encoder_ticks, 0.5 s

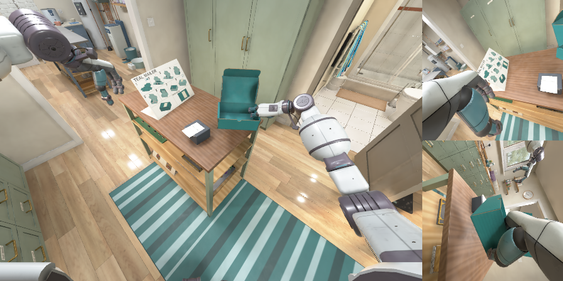R joints 42 34 -19 80 89 -62 -102, 814 -255 1007, 67 22 -71, -9 97 22, 4, tips 22 47 152, 29 71 154, 6 73 153. L joints 130 70 -120 111 75 -59 46, 659 389 1225, -1 0 -100, -100 0 1, 60, tips 21 -18 153, 30 -98 154, 6 -98 155. Torso joints 567. Base. Head 0 47. Camera 110 0 1546, 68 0 -73, 0 -100 0
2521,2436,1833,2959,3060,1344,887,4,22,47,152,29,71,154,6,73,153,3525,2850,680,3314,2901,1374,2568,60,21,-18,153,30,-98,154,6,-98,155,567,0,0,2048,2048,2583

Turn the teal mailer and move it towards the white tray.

2521,2435,1834,2959,3061,1344,886,0,26,67,145,29,58,148,6,65,150,3525,2850,680,3314,2901,1374,2568,61,21,-17,153,30,-99,154,6,-99,154,567,6,14,2041,2048,2583
